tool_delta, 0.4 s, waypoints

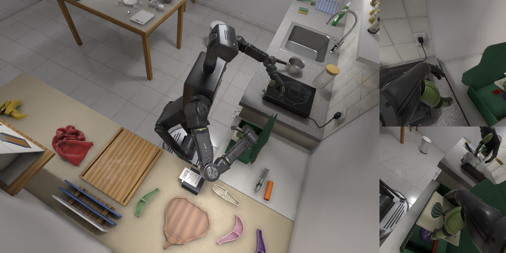R 439 1109 597, -6 100 5, 46 -2 89, 95, tips 16 -10 123, 21 100 125, 4 101 125, -12 100 122, -27 95 107. L 656 988 855, -18 81 -56, -86 15 49, 59, tips 15 -10 125, 24 -84 126, 7 -84 125, -10 -40 66, -22 -39 59. Base. Camera 1240, 8 86 50, 100 -9 0

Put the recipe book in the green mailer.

R475572523503497501485t501538502i499475503m500494501r500495501l499503498 L500501500500500500501t500500500i500500500m500500500r500500500l500500500 B500500500
